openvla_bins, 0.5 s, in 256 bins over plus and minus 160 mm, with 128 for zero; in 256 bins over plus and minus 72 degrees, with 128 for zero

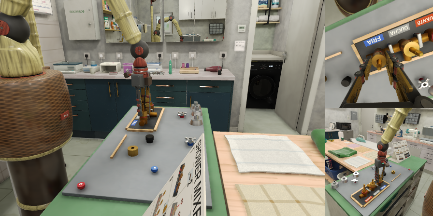R -92 11 998, 2 94 33, 45 -30 84, 35. Base. Camera 1307, -2 -94 -33

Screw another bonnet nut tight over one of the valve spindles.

128 128 128 130 229 163 53 128 128 128
